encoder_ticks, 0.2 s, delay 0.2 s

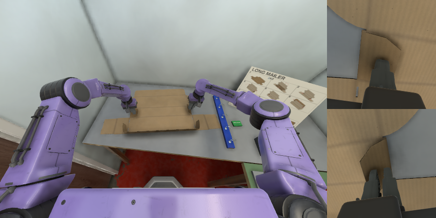R joints 87 29 68 60 -50 -77 45, 624 -204 50, 0 15 -99, 5 -99 -15, 9. L joints 108 8 12 67 3 -49 19, 602 219 22, 1 -12 -99, 5 -99 12, 0. Torso joints 778. Base. Head 0 53. Camera 124 -1 686, 61 0 -80, 0 -100 0
3043,2379,2821,2726,1485,1175,2555,9,3272,2141,2183,2805,2080,1494,2264,0,778,0,0,2048,2047,2648

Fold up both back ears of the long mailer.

3064,2259,2805,2542,1561,988,2583,40,3279,2139,2181,2811,2079,1496,2267,0,777,0,0,2048,2047,2648
